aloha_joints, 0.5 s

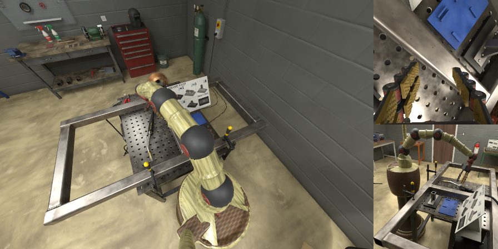R joints 0 40 36 46 -19 79 63, 689 -89 178, -33 -32 -89, -75 -49 46, 58. Torso joints 415. Base. Camera 42 149 977, 47 -34 -81, -58 -81 0
[0.002, 0.698, 0.623, 0.806, -0.332, 1.378, 1.096, 0.44, 0.415, 0.000, 0.000, 0.000]

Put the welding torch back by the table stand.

[0.078, 0.683, 0.607, 0.816, -0.299, 1.437, 1.147, 0.44, 0.415, 0.000, 0.000, 0.000]
